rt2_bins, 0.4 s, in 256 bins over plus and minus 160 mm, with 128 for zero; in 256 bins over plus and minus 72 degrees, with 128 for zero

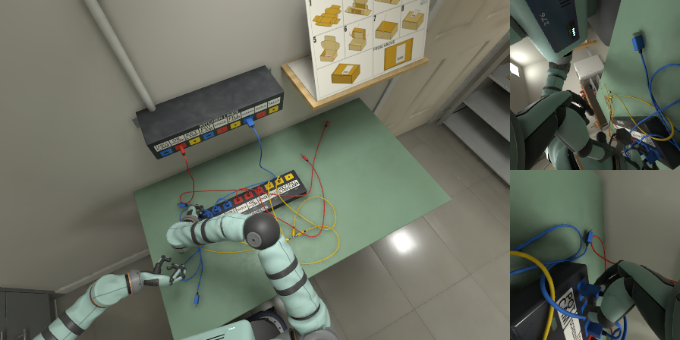R 620 -80 871, 2 -61 -79, 99 12 -7, 7, tips 13 26 91, 14 53 95, 5 39 53. L 475 51 970, 56 -66 -50, 77 64 0, 21, tips 13 -16 90, 14 -63 92, 6 -37 63. Base. Camera 247 -141 1806, 43 -17 -88, -43 -90 -3

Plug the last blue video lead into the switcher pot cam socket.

0 128 127 121 128 128 128 255 128 128 128 128 128 128 128 128 128 128 129 128 128 128 128 188 128 128 128 128 128 128 128 128 128 128 128 128
